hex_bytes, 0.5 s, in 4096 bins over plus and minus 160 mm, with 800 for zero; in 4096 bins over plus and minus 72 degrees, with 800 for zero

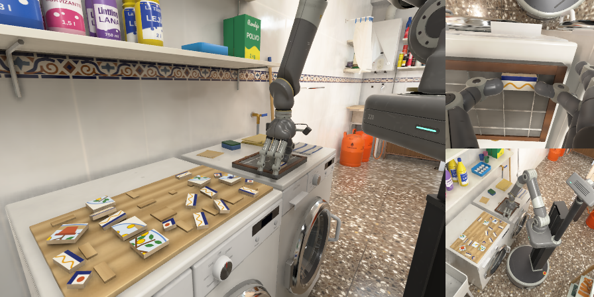R 217 286 815, 1 100 0, -66 1 -75, 46, tips 0 -37 160, 30 95 176, 0 32 160, -30 95 176. Base. Camera 324, 0 27 96, 100 1 0

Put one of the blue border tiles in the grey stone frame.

8008048097F97D7801CC4800800800800800800800800800800800800800800800
